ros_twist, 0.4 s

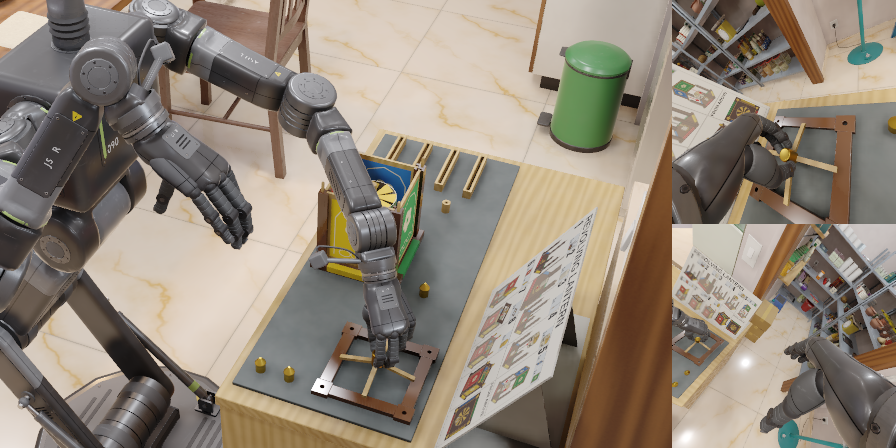R 416 -361 1365, 0 0 -100, 100 0 0, 96, tips 15 -12 123, 21 106 124, 4 106 125, -13 107 122, -28 104 102. L 586 -80 897, 0 0 -100, -63 77 0, 18, tips 15 -32 123, 24 -65 125, 6 -64 125, -10 -40 63, -21 -39 57. Base. Camera 867 -1164 2119, -25 73 -64, 94 35 3

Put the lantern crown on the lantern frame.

right_twist: {linear: {x: 0.000, y: 0.000, z: 0.000}, angular: {x: 0.00, y: 0.00, z: 0.00}}
right_gripper: {position: 0.096}
right_thumb: {thumb_x: 0.000, thumb_y: 0.000, thumb_z: 0.000}
right_index: {index_x: 0.000, index_y: 0.000, index_z: 0.000}
right_middle: {middle_x: 0.000, middle_y: 0.000, middle_z: 0.000}
right_ring: {ring_x: 0.000, ring_y: 0.000, ring_z: 0.000}
right_little: {little_x: 0.000, little_y: 0.000, little_z: 0.000}
left_twist: {linear: {x: 0.000, y: -0.001, z: 0.006}, angular: {x: 0.00, y: 0.00, z: 0.00}}
left_gripper: {position: 0.002}
left_thumb: {thumb_x: 0.000, thumb_y: 0.003, thumb_z: 0.001}
left_index: {index_x: 0.000, index_y: -0.001, index_z: 0.001}
left_middle: {middle_x: 0.000, middle_y: 0.003, middle_z: 0.000}
left_ring: {ring_x: 0.000, ring_y: 0.000, ring_z: -0.006}
left_little: {little_x: 0.001, little_y: -0.001, little_z: -0.007}
cmd_vel: {linear: {x: 0.000, y: 0.000}, angular: {z: 0.000}}
